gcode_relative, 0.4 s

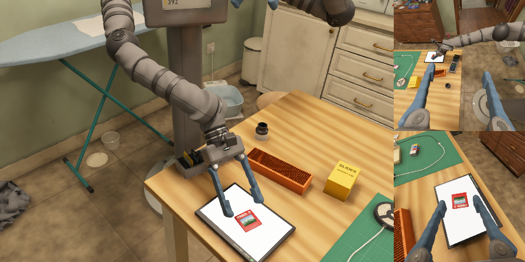R 815 31 49, 69 23 -68, 32 -95 1, 72. L 398 150 396, 49 -60 -63, -85 -49 -20, 124. Camera 1285 -156 669, -77 12 -62, 16 99 -1

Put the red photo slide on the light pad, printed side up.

T1 G91 G1 X-30.7 Y-10.4 Z74.3
